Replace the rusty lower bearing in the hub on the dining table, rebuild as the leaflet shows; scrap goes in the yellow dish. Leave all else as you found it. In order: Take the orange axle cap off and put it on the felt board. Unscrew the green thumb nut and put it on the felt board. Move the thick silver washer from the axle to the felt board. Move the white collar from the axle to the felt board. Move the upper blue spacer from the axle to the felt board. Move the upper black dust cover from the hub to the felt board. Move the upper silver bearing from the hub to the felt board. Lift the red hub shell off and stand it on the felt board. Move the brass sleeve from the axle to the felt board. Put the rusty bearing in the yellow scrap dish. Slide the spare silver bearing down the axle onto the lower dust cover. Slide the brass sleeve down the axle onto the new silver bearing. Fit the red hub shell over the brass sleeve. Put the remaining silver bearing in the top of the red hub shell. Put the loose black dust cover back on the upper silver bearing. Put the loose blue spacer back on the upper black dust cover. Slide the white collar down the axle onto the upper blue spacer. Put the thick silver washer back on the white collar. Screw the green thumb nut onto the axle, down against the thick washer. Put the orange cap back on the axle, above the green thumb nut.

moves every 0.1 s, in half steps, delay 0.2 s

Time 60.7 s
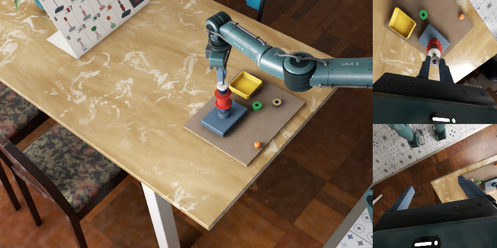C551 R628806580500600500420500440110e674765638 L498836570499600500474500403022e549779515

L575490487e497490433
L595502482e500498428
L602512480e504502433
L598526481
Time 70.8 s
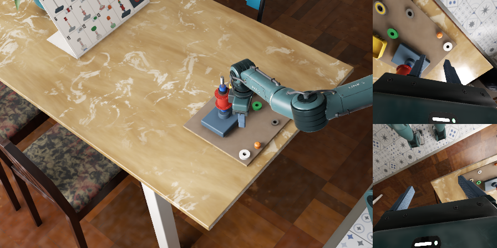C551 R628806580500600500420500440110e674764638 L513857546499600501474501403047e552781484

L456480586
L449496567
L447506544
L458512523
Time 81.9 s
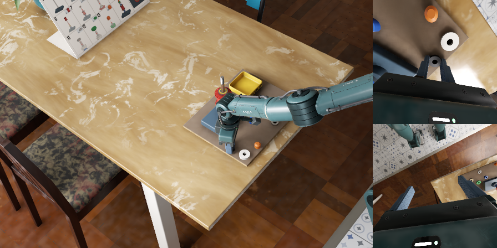C551 R628806580500600500420500440110e674765638 L501890538499600501474501403027e552796498

hold
hold
hold
hold
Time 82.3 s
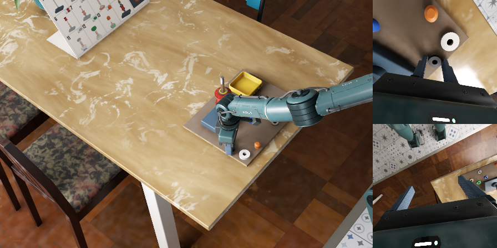C551 R628806580500600500420500440110e674765638 L501891538499600501474501403041e552796498

hold
L498496500
L500478502
L503452505
L507428513
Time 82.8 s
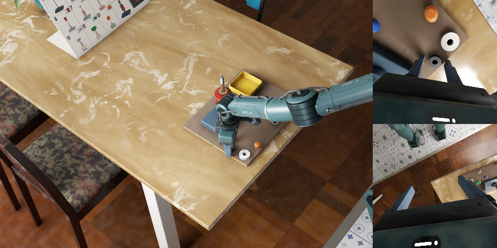C551 R628806580500600500420500440110e674765638 L501890538499600501474501403050e552796498

L514414521
L519410534e495456481
L522410546e494462493
L523416558e493470512
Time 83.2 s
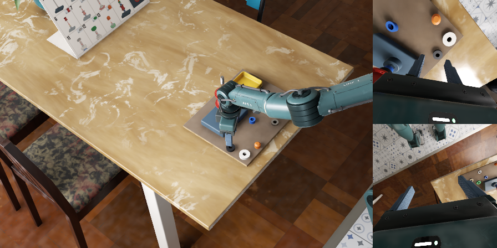C551 R628806580500600500420500440110e674765638 L503876541499600501474501403050e551789492

L520426569
L503444584
L485466586
L467488572
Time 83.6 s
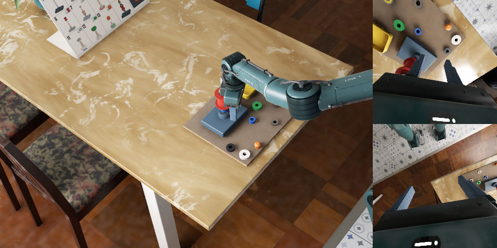C551 R628806580500600500420500440110e674764638 L507857554499600502474501403050e550782493

L453502549
L459510527
L474512511
hold
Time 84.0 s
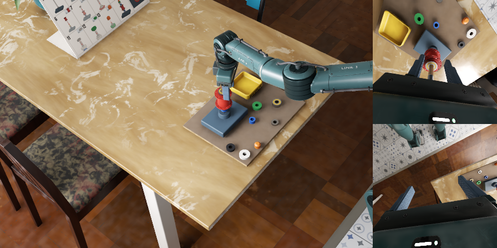C551 R628806580500600500420500440110e674764638 L501853569500600501474501403050e550783512

L496504499
hold
hold
L500500500
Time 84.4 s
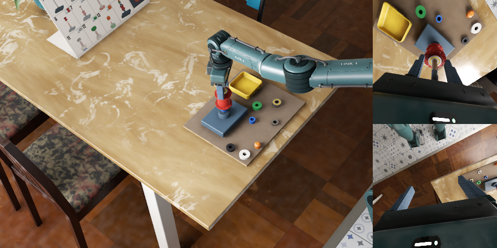C551 R628806580500600500420500440110e674764638 L498855570500600501474501403050e551785518

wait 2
L500500500500500500460
L500500500500500500460
L500500500500500500460
L500500500500500500460
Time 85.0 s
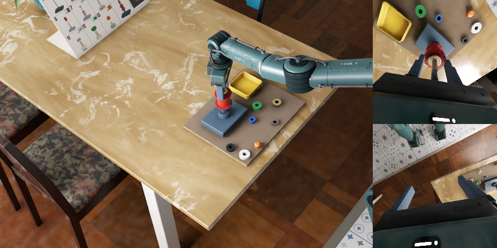C551 R628806580500600500420500440110e674764638 L498855570499600501474501403046e550785517

hold
hold
L500496500
L500490500
L500478500
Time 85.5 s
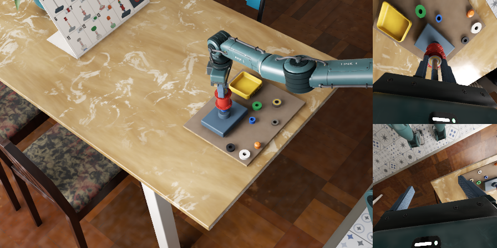C551 R628806580500600500420500440110e674764638 L498855570499600501474501403031e550785517

L500460500
L500440500
L500422500e495460487
L500420500
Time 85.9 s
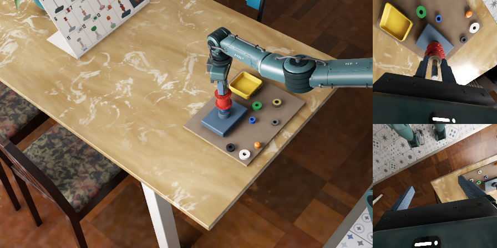C551 R628806580500600500420500440110e674764638 L498850570499600501474501403031e550783516

L502432500
L510452498
L524466488
L547480476
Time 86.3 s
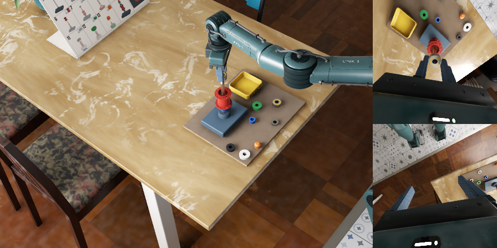C551 R628806580500600500420500440110e674765638 L498834570499600502474501403031e549775514

L571494463
L586514457
L588536457
L575560462e509510440
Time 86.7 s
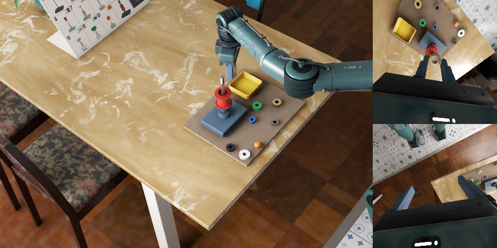C551 R628806580500600500420500440110e674765638 L508829565498600501474501403031e548773501

L557584473e509514461
L537600482e504520484
L522608488
L513610495
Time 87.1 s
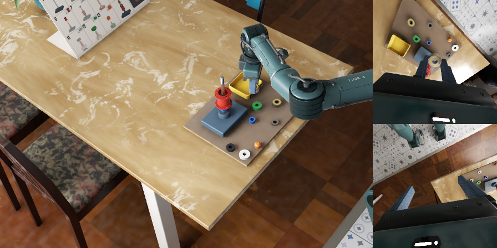C551 R628806580500600500420500440110e674765638 L523841558499600501474501403031e550776487

L509610496
L503608497
L502606500
L502592500
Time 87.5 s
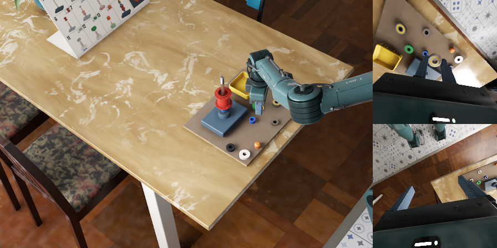C551 R628806580500600500420500440110e674765638 L527865556499600501474501403031e550783489

L500572500e503526526
L500546498e501516520
L500524500
L500510500
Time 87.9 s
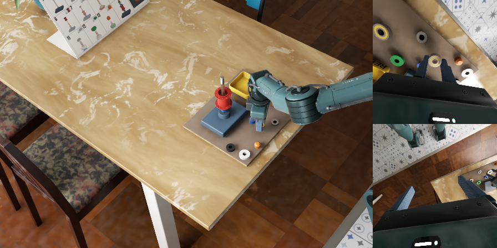C551 R628806580500600500420500440110e674765638 L527886556499600501474501403031e551791496

hold
hold
L500504500500500500540
hold
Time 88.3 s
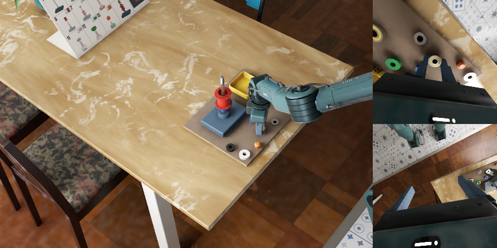C551 R628806580500600500420500440110e674765638 L527888556499600501474501403031e551792497

hold
hold
hold
hold
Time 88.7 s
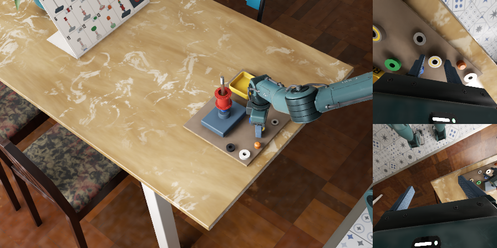C551 R628806580500600500420500440110e674765638 L527889556499600501474501403054e551792497

L499496502
L500476502500504502500
L500454502501512504500
L499440502501530510500
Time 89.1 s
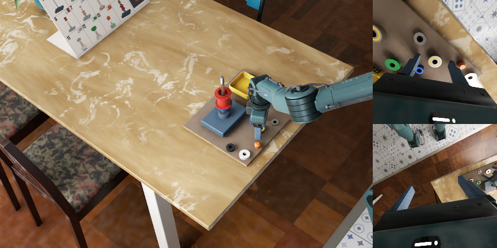C551 R628806580500600500420500440110e674765638 L527889556499600501474501403071e551792497

L499438504502552516500
L500450506499564521500
L500466508496570526500
L498478509494570526500e499484490
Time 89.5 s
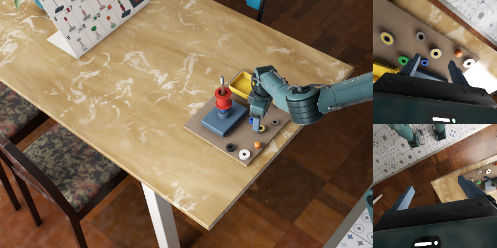C551 R628806580500600500420500440110e674765638 L527877557492600503453499412071e551786491

L496484507490570527500
L496486507488568528500
L495488505484568527500
L493490504480566528500
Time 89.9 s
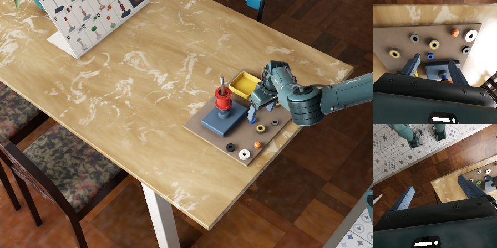C551 R628806580500600500420500440110e674765638 L527871558474596508417482448071e551783488

L491490506479564530500
L491492506477564531500
L489492507473564532500e498494507
L489492507471562532500e497492511
